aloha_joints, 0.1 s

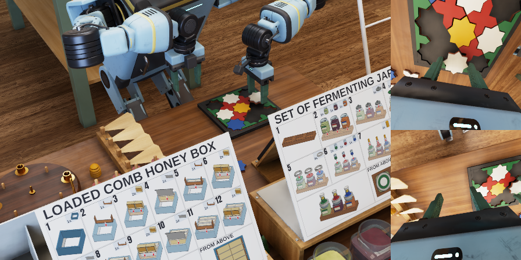R joints 142 37 -98 132 -74 83 100, 354 -124 130, 0 -1 -100, 14 99 -1, 64. L joints 122 27 -95 110 89 -86 -15, 453 78 44, 1 1 -100, -99 14 0, 59. Torso joints 360. Base. Camera 1609 -983 1132, -65 45 -62, 61 79 -6
[2.124, 0.470, -1.653, 1.912, 1.558, -1.505, -0.265, 0.54, 2.477, 0.648, -1.718, 2.300, -1.291, 1.444, 1.747, 0.58, 0.360, 0.000, 0.000, 0.000]

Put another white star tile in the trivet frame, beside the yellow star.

[2.117, 0.464, -1.656, 1.899, 1.551, -1.500, -0.271, 0.52, 2.477, 0.647, -1.718, 2.300, -1.291, 1.444, 1.747, 0.58, 0.360, 0.000, 0.000, 0.000]
